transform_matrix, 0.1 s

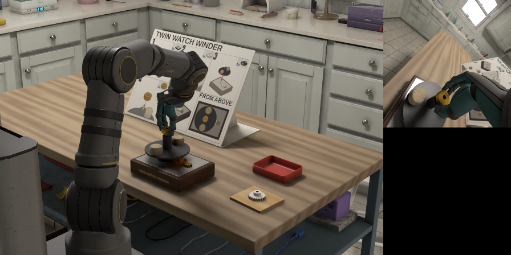R 471 210 127, -1 -1 -100, 34 94 -1, 32, tips 13 17 104, 20 62 105, 5 61 105. Base. Camera -614 -857 732, 69 62 -37, 67 -74 0
matrix: -0.941 0.337 -0.009 0.471 0.337 0.941 -0.011 0.210 0.005 -0.013 -1.000 0.127; gripper: 0.032; thumb: 0.013 0.017 0.104; index: 0.020 0.062 0.105; middle: 0.005 0.061 0.105
base: 0.000 0.000 0.000

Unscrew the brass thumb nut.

matrix: -0.637 0.771 -0.003 0.470 0.771 0.637 -0.005 0.209 -0.002 -0.006 -1.000 0.127; index: 0.020 0.061 0.105; middle: 0.005 0.060 0.105
base: 0.000 0.000 -0.001
